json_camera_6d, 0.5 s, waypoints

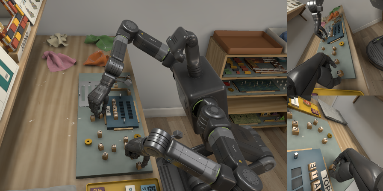R -198 82 1317, -8 81 59, -62 42 -66, 8, tips 15 31 124, 15 64 125, 6 44 74, -10 40 66, -22 39 59. L -15 244 1087, -8 81 59, 53 53 -66, 18, tips 15 -23 124, 15 -70 125, 6 -43 74, -10 -40 66, -22 -39 59. Base. Camera 894, 8 -81 -58
{"right": {"position": [-0.198, 0.082, 1.317], "rotation": [0.782, 0.415, -0.465, -0.618, 0.421, -0.664], "gripper": 0.008, "thumb": [0.015, 0.031, 0.124], "index": [0.015, 0.064, 0.125], "middle": [0.006, 0.044, 0.074], "ring": [-0.010, 0.040, 0.066], "little": [-0.022, 0.039, 0.059]}, "left": {"position": [-0.015, 0.244, 1.087], "rotation": [0.846, -0.256, 0.467, 0.527, 0.533, -0.662], "gripper": 0.018, "thumb": [0.015, -0.023, 0.124], "index": [0.015, -0.070, 0.125], "middle": [0.006, -0.043, 0.074], "ring": [-0.010, -0.040, 0.066], "little": [-0.022, -0.039, 0.059]}, "base": [0.000, 0.000, 0.000]}

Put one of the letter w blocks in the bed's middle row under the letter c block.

{"right": {"position": [-0.199, 0.085, 1.319], "rotation": [0.781, 0.416, -0.465, -0.619, 0.420, -0.664], "gripper": 0.000, "thumb": [0.016, 0.040, 0.122], "index": [0.017, 0.054, 0.123], "middle": [0.006, 0.044, 0.072], "ring": [-0.010, 0.040, 0.064], "little": [-0.021, 0.039, 0.057]}, "left": {"position": [-0.015, 0.244, 1.087], "rotation": [0.846, -0.255, 0.467, 0.526, 0.534, -0.662], "gripper": 0.018, "thumb": [0.015, -0.023, 0.124], "index": [0.015, -0.070, 0.125], "middle": [0.006, -0.043, 0.074], "ring": [-0.010, -0.040, 0.066], "little": [-0.021, -0.039, 0.059]}, "base": [0.000, 0.000, 0.000]}
